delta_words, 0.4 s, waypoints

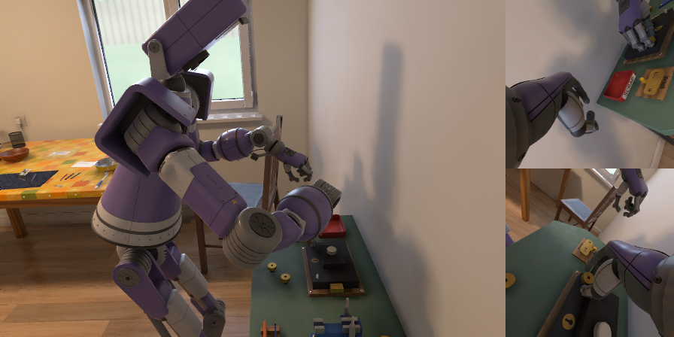R 136 627 933, 0 100 -1, -2 1 100, 31, tips 15 24 124, 24 69 125, 6 70 125, -10 40 66. L 146 562 1200, 34 94 4, -77 25 58, 9, tips 17 -30 106, 18 -64 107, 6 -44 74, -10 -40 66. Base. Camera 686, -2 38 92, 100 6 0

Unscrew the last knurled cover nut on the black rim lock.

R left 1 away 1 cw 48 tipright 1 open 1t500500500i500500500m500500500r500500499 L right 0 open 1t500500500i500500500m500500500r500500500 B500500500
